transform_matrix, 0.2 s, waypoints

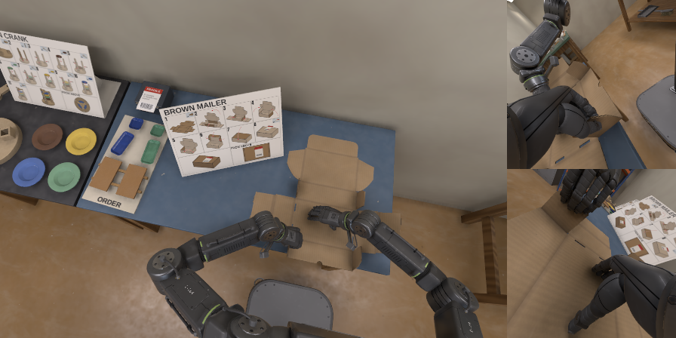R 444 10 13, 2 3 -100, 24 97 3, 81, tips 12 -10 103, 18 89 104, 3 90 105, -10 90 102, -24 88 86. L 332 121 66, -5 0 -100, -7 100 0, 0, tips 14 -32 105, 18 -43 104, 3 -44 105, -10 -45 102, -24 -44 92. Base. Camera 191 230 1098, 35 7 -93, 21 -98 1
right matrix: -0.970 0.241 0.018 0.444 0.241 0.970 0.031 0.010 -0.010 0.035 -0.999 0.013; gripper: 0.081; thumb: 0.012 -0.010 0.103; index: 0.018 0.089 0.104; middle: 0.003 0.090 0.105; ring: -0.010 0.090 0.102; little: -0.024 0.088 0.086
left matrix: -0.997 -0.067 -0.048 0.332 -0.067 0.998 0.001 0.121 0.047 0.004 -0.999 0.066; gripper: 0.000; thumb: 0.014 -0.032 0.105; index: 0.018 -0.043 0.104; middle: 0.003 -0.044 0.105; ring: -0.010 -0.045 0.102; little: -0.024 -0.044 0.092
base: 0.000 0.000 0.000

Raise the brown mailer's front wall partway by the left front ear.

right matrix: -0.970 0.242 0.002 0.443 0.242 0.970 0.001 0.009 -0.002 0.001 -1.000 0.003; thumb: 0.013 -0.009 0.104; index: 0.018 0.090 0.104; middle: 0.003 0.091 0.107; ring: -0.010 0.089 0.102; little: -0.023 0.088 0.086
left matrix: -0.990 -0.071 -0.119 0.393 -0.071 0.997 -0.005 0.123 0.119 0.003 -0.993 0.066; thumb: 0.014 -0.045 0.099; index: 0.018 -0.040 0.103; middle: 0.003 -0.041 0.104; ring: -0.010 -0.044 0.102; little: -0.023 -0.041 0.092
base: 0.000 -0.001 0.000
